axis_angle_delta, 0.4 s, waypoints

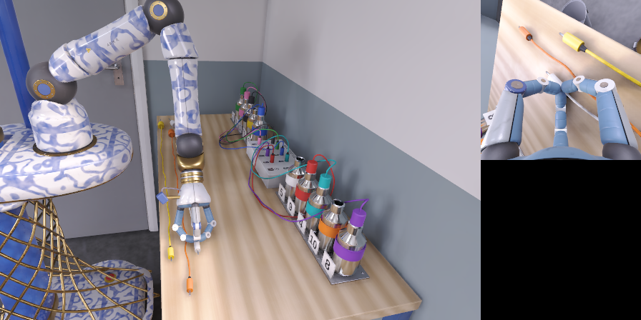R 388 -292 9, -2 -63 -78, 2 78 -63, 5, tips 0 -9 131, 10 4 133, -10 5 133. Base. Camera 319 -874 559, 25 85 -47, 97 -25 6

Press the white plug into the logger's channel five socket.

position: 0.4 1.1 4.1; rotation: 0.92 -0.30 0.25 0.4; gripper: 0.0; thumb: 0.0 0.3 -0.2; index: -0.8 -0.3 -0.5; middle: 0.8 -0.4 -0.6
base: 0.0 0.1 0.0
